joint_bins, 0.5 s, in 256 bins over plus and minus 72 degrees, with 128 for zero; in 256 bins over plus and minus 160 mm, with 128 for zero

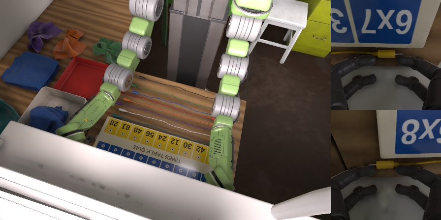R joints 7 42 26 39 144 114 47, 725 -270 16, 24 0 -97, 2 100 0, 31, tips 18 -24 131, 18 23 131, -18 23 131, -18 -23 131. L joints 3 45 20 43 143 115 48, 733 225 17, 25 -1 -97, 2 100 0, 31, tips 18 23 131, 18 -24 130, -18 -24 130, -18 24 130. Torso joints 535. Base. Camera 845 95 942, -47 -12 -88, -29 96 2

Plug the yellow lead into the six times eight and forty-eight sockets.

128 129 126 127 129 126 129 64 128 128 128 128 128 128 128 128 128 128 128 128 128 129 126 127 130 125 130 63 128 128 128 128 128 128 128 128 128 128 128 128 128 128 128 128
